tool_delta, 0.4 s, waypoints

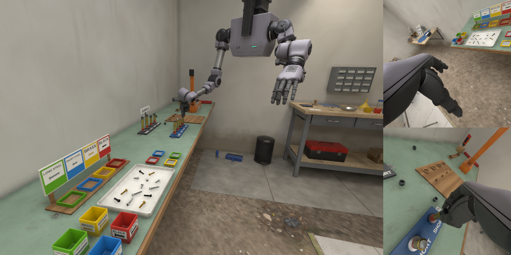R -65 372 1469, 1 100 0, 3 0 100, 12, tips 15 32 125, 22 60 126, 5 59 125, -12 41 60, -27 39 54. L 365 111 739, 0 100 0, 66 0 75, 96, tips 15 12 123, 26 -105 124, 5 -106 125, -16 -106 122, -40 -102 103. Base. Camera 464, 1 31 95, 100 -2 0

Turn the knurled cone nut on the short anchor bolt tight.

R503499500500500490502t500499500i500501501m500501500r500500499l500500500 L500500500t500500500 B500500500
